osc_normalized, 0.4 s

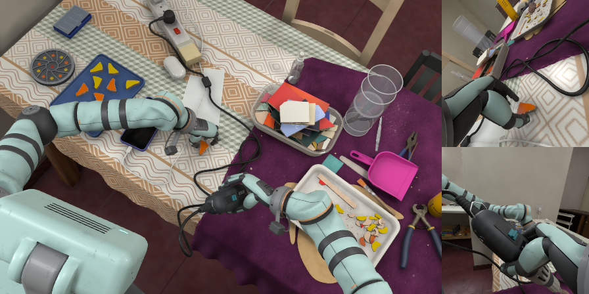R 453 -34 161, -56 47 -69, 44 87 23, 27, tips 12 14 105, 18 57 107, 2 52 106. L 582 127 16, 0 0 -100, -78 63 0, 18, tips 13 -18 104, 13 -61 105, 5 -37 62. Base. Camera 126 -202 1155, 38 23 -90, 63 -77 7

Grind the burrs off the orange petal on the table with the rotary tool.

[0.000, 0.000, 0.000, 0.000, 0.000, 0.000, 0.70, 0.000, 0.000, 0.000, 0.000, 0.000, 0.000, 0.000, 0.000, 0.000, -0.003, -0.003, 0.080, 0.000, 0.000, 0.000, 0.54, 0.000, 0.000, 0.000, 0.000, 0.000, 0.000, 0.000, 0.000, 0.000, 0.000, 0.000, 0.000]
